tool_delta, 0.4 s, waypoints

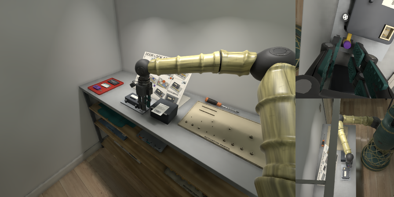R -19 441 589, 1 100 0, 64 -1 77, 26. Base. Camera 491, 0 55 83, 100 0 0

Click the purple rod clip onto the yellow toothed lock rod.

R500500505500500500500 B500500500
